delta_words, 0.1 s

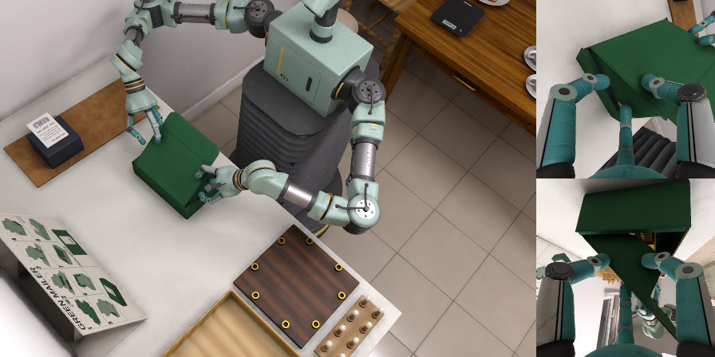R -202 1361 899, 33 71 -62, 94 -25 22, 48, tips 0 -32 147, 27 16 146, -28 16 147. L -32 1361 746, -65 71 27, -59 -69 42, 47, tips 0 32 147, 27 -16 147, -28 -16 147. Base. Camera 1489, 10 86 49, 99 -11 0

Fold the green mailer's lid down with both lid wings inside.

R right 2 down 6 away 2 tipnear 1 cw 1 tipleft 2 close 2t500500500i499500500m503499499 L right 1 down 6 away 2 tipnear 2 ccw 1 tipleft 1 open 1i500500500m499500500 B500500500
